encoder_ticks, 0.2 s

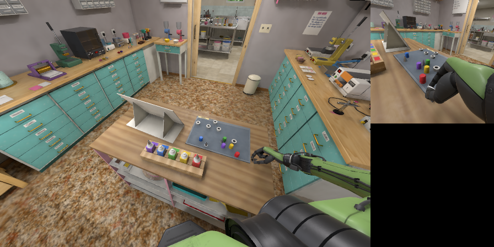R joints -44 75 73 39 97, 335 -499 69, 17 51 -84, 98 -6 16, 4, tips 17 33 125, 16 61 126, 6 44 68, -10 41 60. Torso joints 793. Base. Head -17 46. Camera 127 -24 710, 66 -21 -72, -30 -95 0
1544,2903,2882,2492,3147,4,17,33,125,16,61,126,6,44,68,-10,41,60,793,0,0,2048,1852,2570

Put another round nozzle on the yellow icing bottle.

1555,2925,2898,2463,3068,0,17,39,123,16,55,124,6,44,69,-10,41,60,793,0,0,2048,1852,2570
